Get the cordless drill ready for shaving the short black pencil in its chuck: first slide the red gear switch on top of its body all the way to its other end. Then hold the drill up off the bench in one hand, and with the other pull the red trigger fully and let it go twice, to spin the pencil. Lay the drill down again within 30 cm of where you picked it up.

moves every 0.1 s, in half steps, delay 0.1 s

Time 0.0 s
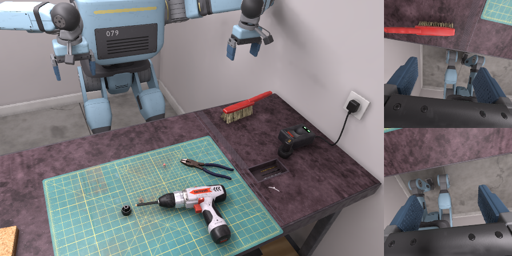C538 R420628466500600500410500456094e322595486 L559624515500600500410500456094e591594608

hold
R507502495500504498500 L499500496498500500500
R518504489501510496500 L501500492496500499500
R539508479503520493500 L501502482492498499500
R561514467504530489500 L499502470488496500500
R576518457506538485500 L500502464486496498500
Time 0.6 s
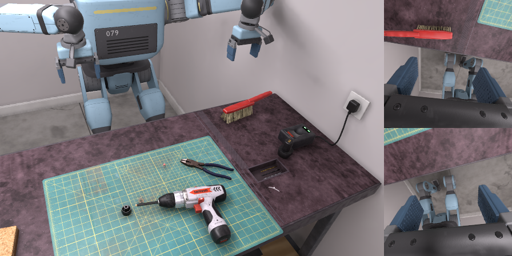C538 R428629461505600502405506470094e329595483 L559624511500600494411498455094e591595607

R581520454505540483500e557500478 L502500461484496499500
R583518454505542483500 L499498460482496499500
R583516454505542483500 L500498462481496497500
R583518452505542483500 L500498462484498499500
R583520452505542483500 L499498460484498499500
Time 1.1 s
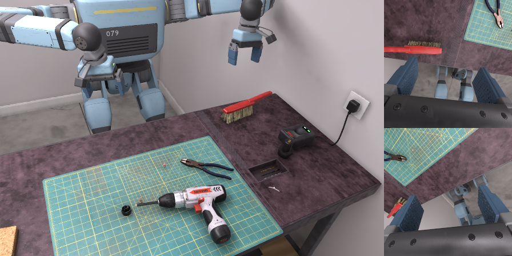C538 R451634448522598502403521510094e345597477 L559624500502598478412492453094e590596603

R583518452503542483500e562506485 L497496460482498499500e494496491
R581518452503542483500e563502489 L498494462482498499500
R581516452505542483500 L498492464482498499500
R583518452505544483500 L498494462482498499500
R583518450503544483500 L500494462482498499500
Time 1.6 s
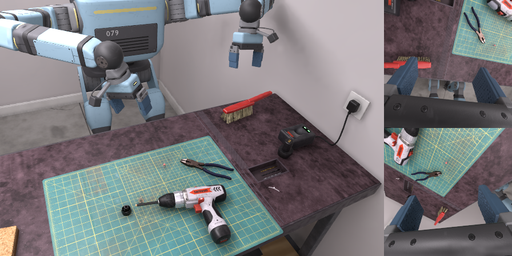C538 R471639437534594497416532544094e360599474 L559623490504593464413485453094e589595601

R583516450503542483500 L498492462484498499500
R583516452505542483500 L498490464484500499500
R581516450505542483500 L496490464482500499500
R581518450503542483500 L496490464482500499500
R583518450503542483500 L496488464482500499500
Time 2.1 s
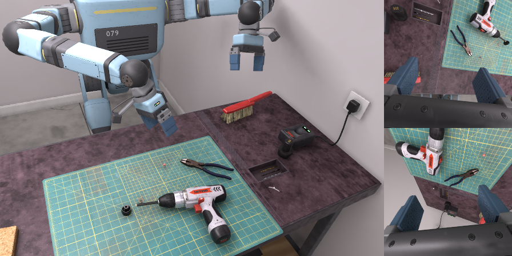C538 R496644422545588484450540577094e386605474 L558620479505585447413478456094e588597597

R577516453503540483500 L496488466484500499500
R568512458504536485500 L497490470484500499500e497500492
R549510467502528489500 L496492478488502500500e497496494
R531506479501518492500 L496494488492502499500
R516502489499510496500 L497496494
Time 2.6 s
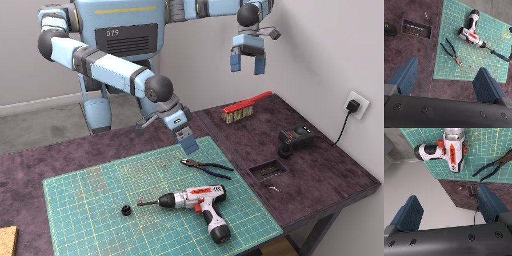C538 R512648412549583474478541589094e405610478 L557617472506578437413473459094e587597594

hold
hold
R500500500
R500504500e500500500 L500504500e500506500
R500516500e500512500 L500516500e500518500
R500532500e498528500 L502532500e500530500
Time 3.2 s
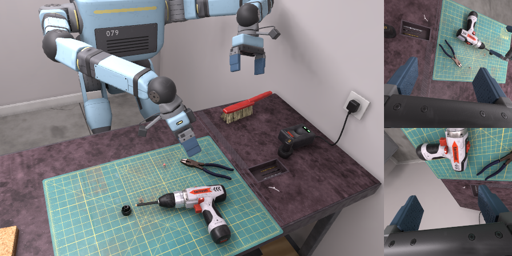C538 R513648412549583472480541589094e406611479 L557618472506577437413473459094e587599594

R500548500e498540498 L502546498e500540500
R500550498e498544498 L500550498e500544500
R500542498e500542500 L500542500e500542500
R500538500e500540500 L500538502e500540500
R500536502e500538500 L500536500e500538500
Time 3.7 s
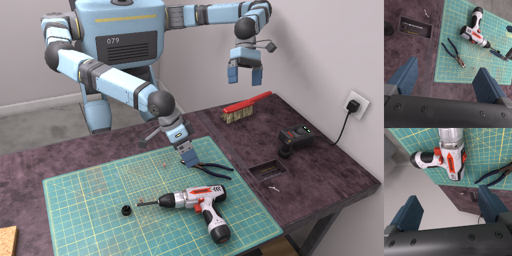C538 R512661411549583472480541589094e406623479 L557630472506577437413473459094e587610594

R500536500e500536500 L500536500e500536500
R500536500e500536500 L500536500e500536500
R500536500e500538500 L500536500e500538500
R500534500e500536500 L500534500e498536500
R502524500e500530502 L500524500e498530498
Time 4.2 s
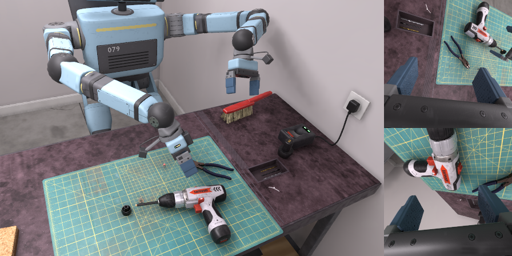C538 R513670412549583472480541589094e406631479 L557639472506577437413473459094e587618594

Re501514504 Le498516498
hold
R498498500
hold
hold
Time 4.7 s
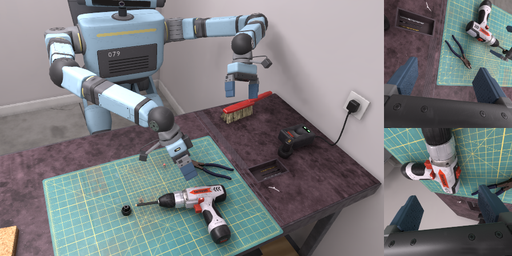C538 R513672412549583472480541589094e406635479 L557642472506577437413473459094e587622594

R501512496500500500472
R503522491
R503540481
R504554473498502502500
R506562473
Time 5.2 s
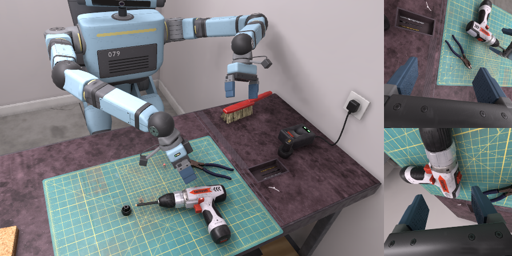C538 R513679408548583472480541589066e410640480 L557642472506577437413473459094e587622594

R506554475498502502500
R505542481
R504532485500500502500
R502522489
R501518492
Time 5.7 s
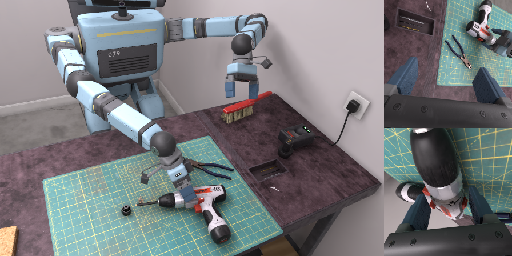C538 R514691403546584472480541589066e419649484 L557642472506577437413473459094e587622594

R501512494
R499510496
hold
hold
hold
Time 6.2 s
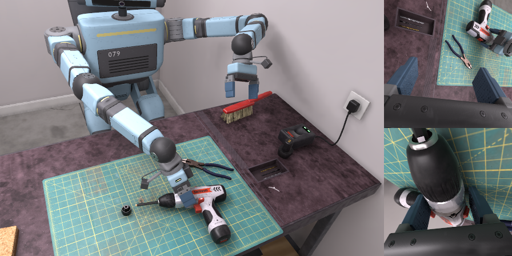C538 R514694402546584471480541589066e421651484 L557642472506577437413473459094e587622594

R502500500500500500460
R502500500500500500460
R500500500500500500460
R500502500500500500490
R500500500500500500490
R500500500500500500490
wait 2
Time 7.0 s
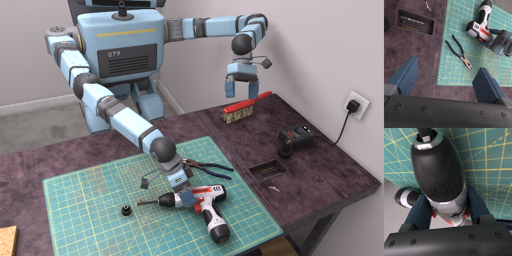C538 R514694402546584471480541589060e421651485 L557642472506577437413473459094e587622594

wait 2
R498498502
R495494507
R488490514498498500500
R481488521
R472488529500496500500
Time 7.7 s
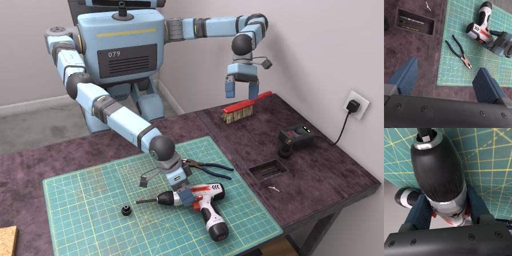C538 R512693404546584471479541589060e413648480 L557643471506577437413473459094e587622594

R463490535500494500500
R451494537
R445490534500496498500
R440490528
R439492520
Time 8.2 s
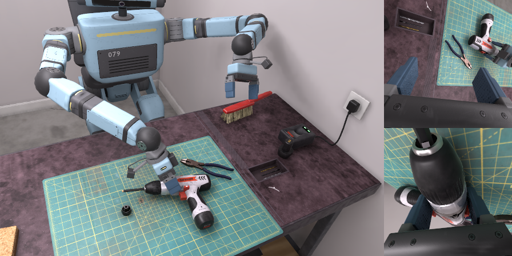C538 R499693413547584473476541588060e390640473 L557643471506577437413473459094e587622594

R437494513
R436494505500498500500e434484493
R435494499e437484496
R434494495
R436492493502498500500
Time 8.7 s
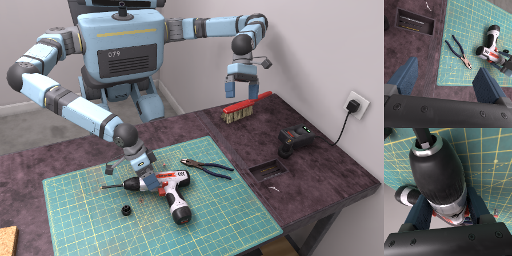C538 R482693414547584473475542587060e372637471 L557643471506577437413473459094e587622594

R436494495502496500500
R436496503500492500500
R437496511500488500500
R443494522500484500500
R451496533500480500500
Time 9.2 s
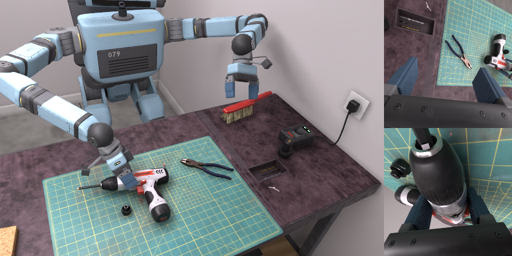C538 R465692416550584478466542584060e354638472 L557642471506577437413473459094e587622594

R463500535502480500500
R473502531502484500500
R485506521502490500500
R494508513502494502500
R497504507
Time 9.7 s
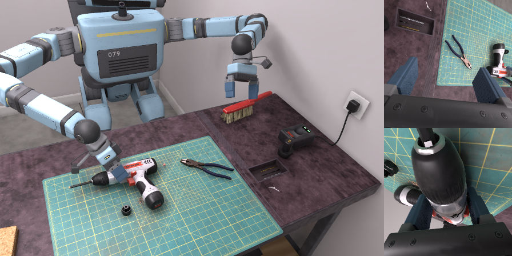C538 R459693422553583484457542580060e345640473 L557642472506577437413473459094e587622594

hold
R500510502502500502490
R502516502502500502460
R502516502504498501460
R504516501505498503460
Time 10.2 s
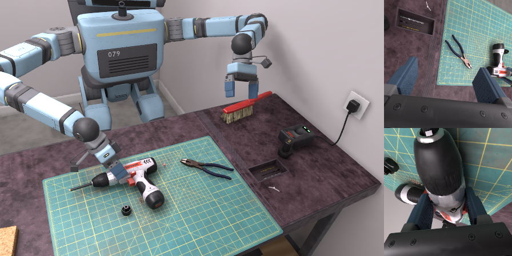C538 R458692422554583483457544579054e344640474 L557642472506577437413473460094e587622594

hold
hold
hold
R504516499
hold
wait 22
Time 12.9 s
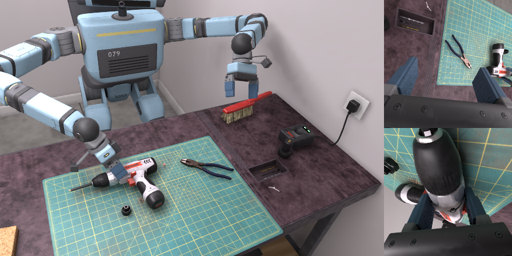C538 R458692422553583483457544579053e344640474 L557642472506577437413473459094e587622594

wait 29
R502514500
R500508500502500502500
R500502500500500500519e498490502
R500500500e504494499
R500500502e504498499
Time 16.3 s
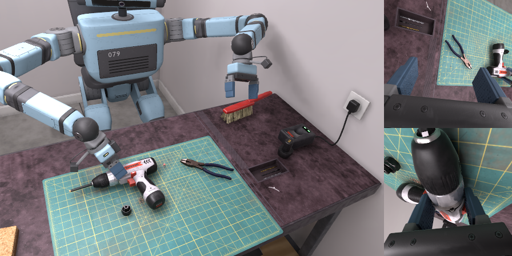C538 R458692422554582481458546578055e344639474 L557642472506577437413473459094e587622594

hold
hold
hold
R498500500
R492488503
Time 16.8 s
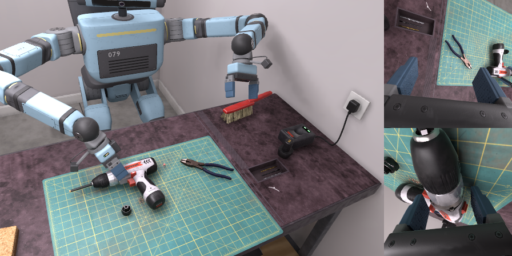C538 R458692423554583483457544579072e344638474 L557642472506577437413473459094e587622594

R485470509500500500508
R476444516500496502500
R471428519499490504517
R489446516495474509500
R510474509494460515500
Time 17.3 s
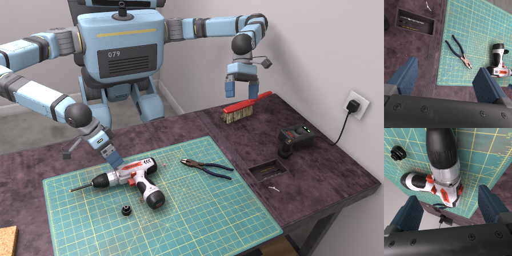C538 R453678427552584487448544573094e339634476 L557642472506577437413473459094e587622594

R523490502495452517500
R526492500493450517500e551492489
R524492500493452517500
R523490502493452517500
R522494500493452517500
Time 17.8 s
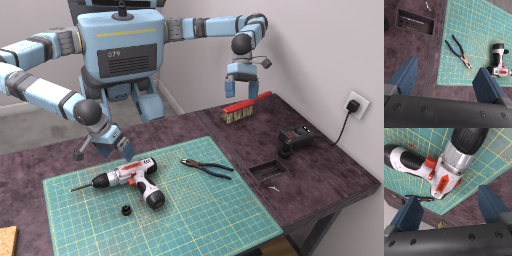C538 R459675427540592502415536538094e353633473 L557642472506577437413473459094e587622594

R524494500493452517500
R524492500493452517500
R522490500491452518500
R522490498491452518500
R522490498493452517500
